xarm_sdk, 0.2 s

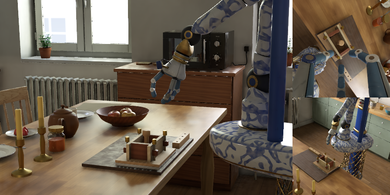R 360 204 254, 35 23 -91, 74 -67 12, 45, tips 0 -30 146, 26 15 146, -26 15 146. Base. Camera -652 1617 586, 60 -78 -19, -79 -61 -1
arm.set_servo_cartesian([360.1, 204.2, 254.3, 172.7, -23.7, 50.7])
arm.set_gripper_position(268)
arm.move_thumb(0.0, -30.4, 146.3)
arm.move_index(26.4, 15.5, 146.1)
arm.move_middle(-26.1, 15.2, 146.3)
base.move(0.0, 0.0, 0.0)

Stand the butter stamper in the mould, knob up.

finish()
